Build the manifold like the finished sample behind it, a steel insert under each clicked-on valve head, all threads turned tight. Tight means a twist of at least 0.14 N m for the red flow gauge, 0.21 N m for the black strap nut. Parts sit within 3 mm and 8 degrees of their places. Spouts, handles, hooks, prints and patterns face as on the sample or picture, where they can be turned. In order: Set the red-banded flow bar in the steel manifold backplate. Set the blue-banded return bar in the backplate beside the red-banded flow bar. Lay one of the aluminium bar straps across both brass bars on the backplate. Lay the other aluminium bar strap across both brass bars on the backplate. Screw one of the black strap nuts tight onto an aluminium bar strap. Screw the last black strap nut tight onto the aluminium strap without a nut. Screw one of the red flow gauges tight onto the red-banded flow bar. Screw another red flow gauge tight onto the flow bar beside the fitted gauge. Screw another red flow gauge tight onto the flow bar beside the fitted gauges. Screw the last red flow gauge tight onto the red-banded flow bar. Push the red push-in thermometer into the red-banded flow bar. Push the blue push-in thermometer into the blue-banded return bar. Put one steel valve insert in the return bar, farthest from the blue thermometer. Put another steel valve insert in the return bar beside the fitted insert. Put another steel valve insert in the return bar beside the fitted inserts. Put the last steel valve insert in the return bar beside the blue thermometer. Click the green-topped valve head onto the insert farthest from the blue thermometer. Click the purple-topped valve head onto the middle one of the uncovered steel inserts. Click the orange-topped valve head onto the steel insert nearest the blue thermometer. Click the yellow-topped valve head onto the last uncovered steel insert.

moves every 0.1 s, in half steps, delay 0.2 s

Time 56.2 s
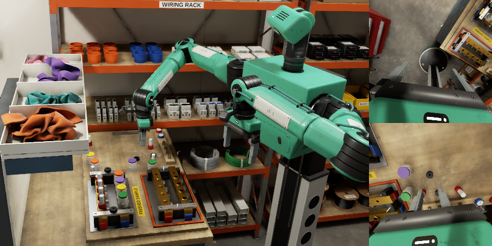C525 R463734686500600501477500597038e516644756 L551664542500600500444500583110e609622471

R463504600
R463502600
R463502598500498502500e521502507
R463502600e515506506
R463502600e508504503
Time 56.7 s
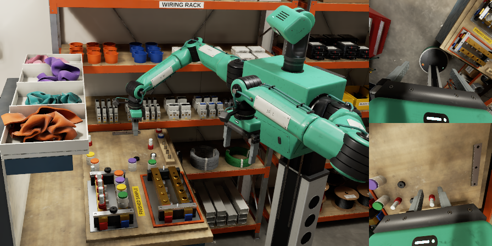C525 R454735710500600500477500597038e523644760 L551664542500600500444500583110e609622471

R463500598e498504498
R463500596
R467502588
R478508563
R486508536
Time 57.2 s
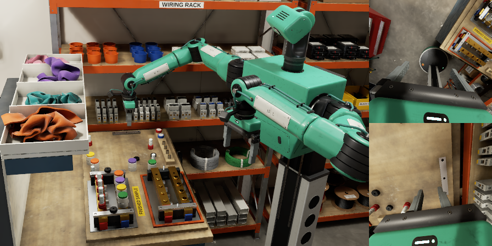C525 R442736739500600499477501597038e525644761 L551664542500600500444500583110e609622471

R496504516
hold
hold
hold
hold
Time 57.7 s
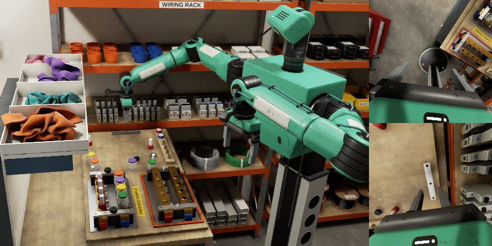C525 R439738746500600500477500597038e524644760 L551664542500600500444500583110e609622471

hold
R503498496
hold
hold
R504496499
hold
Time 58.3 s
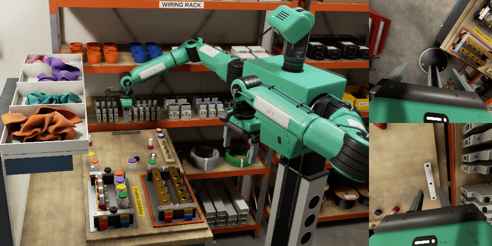C525 R440738746500600500477500597038e523644760 L551664542500600500444500583110e609622471

hold
R504518501
R506540501
R506562501
R504570501500500500500
R504556503
R504532501
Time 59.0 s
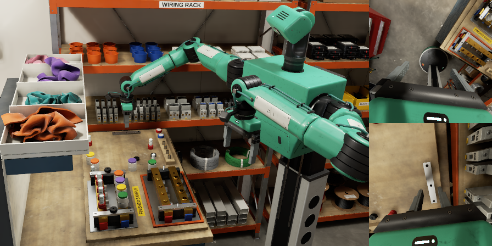C525 R440746746500600500477500597038e520644758 L551664542500600500444500583110e609622471

R504512499
hold
hold
R502496500500500500462
hold
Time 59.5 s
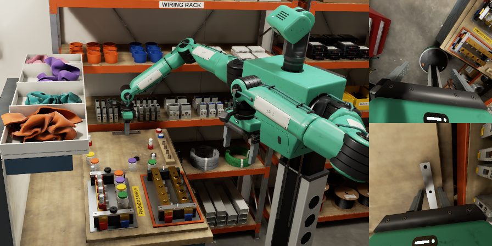C525 R440755746500600500477500597038e515645756 L551664542500600500444500583110e609622471

hold
hold
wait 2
R502478498
R502454498e526502512
R507426495e541502522
